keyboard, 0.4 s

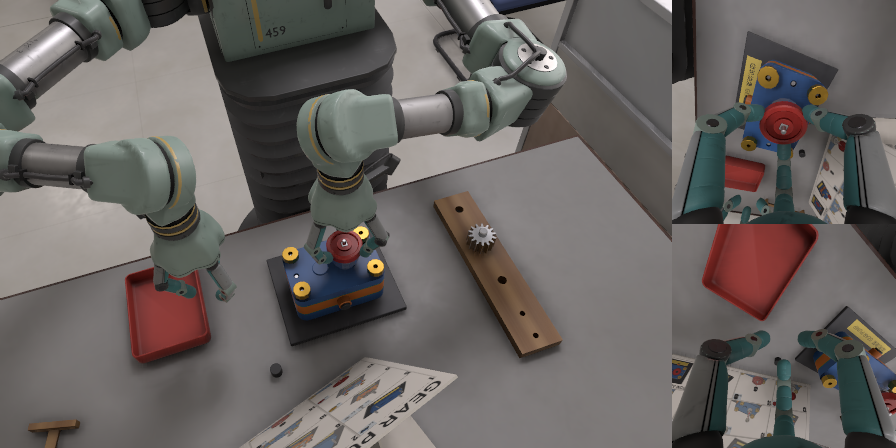R -218 634 365, 0 100 -1, 92 0 40, 37, tips 0 -27 147, 23 14 146, -23 13 147. L -16 635 430, 0 100 0, 93 0 -37, 49, tips 0 32 146, 28 -16 146, -29 -16 146. Base. Camera 763, -4 80 59, 100 5 0

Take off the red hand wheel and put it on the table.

R> x1 L> r27 w1 x15
